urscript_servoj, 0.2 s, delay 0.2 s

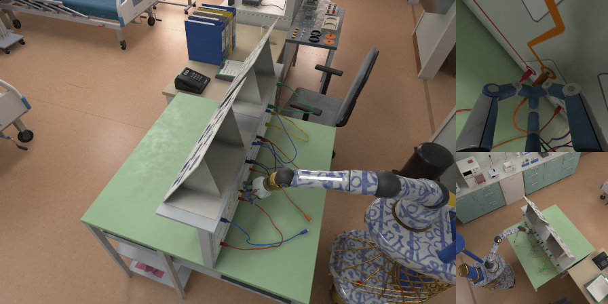R joints -40 55 -39 62 24 40 74, 754 200 126, 56 -6 -83, 34 -90 29, 0, tips 0 -7 134, 6 3 131, -5 7 135. Torso joints 468. Base. Camera 578 868 1185, 25 -61 -75, -93 -37 0
servoj([-0.7030, 0.9581, -0.6877, 1.0863, 0.4137, 0.6912, 1.3002])
rq_move(255)
set_thumb([0.000, -0.007, 0.134])
set_index([0.006, 0.003, 0.131])
set_middle([-0.005, 0.007, 0.135])
set_torso([0.468])
set_base([0.000, 0.000, 0.0000])

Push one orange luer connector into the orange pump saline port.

servoj([-0.7701, 0.9120, -0.7046, 1.2611, 0.4166, 0.4417, 1.2891])
rq_move(246)
set_thumb([0.000, 0.007, 0.122])
set_index([-0.008, -0.005, 0.119])
set_middle([0.013, -0.007, 0.116])
